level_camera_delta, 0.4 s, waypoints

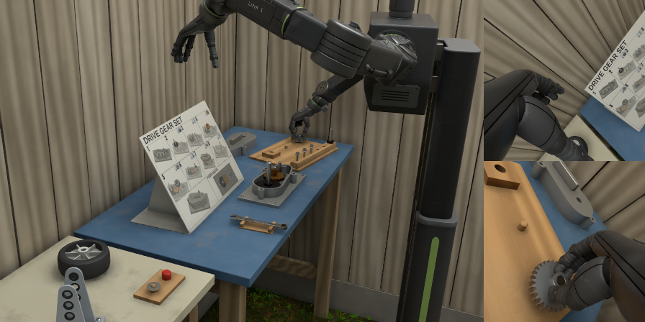R 247 737 2175, 0 100 0, -100 0 8, 15, tips 13 25 104, 20 52 105, 5 52 105, -8 34 50, -18 33 46. L -94 278 1339, 0 100 0, 79 0 -61, 81, tips 13 10 103, 18 -89 104, 3 -90 105, -11 -90 102, -24 -88 86. Base. Camera 782, 1 37 93, 100 -2 0

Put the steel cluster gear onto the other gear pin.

R491463465500484500486t501519494i499492498m500490496r500500498l500500498 L500500501 B500500500
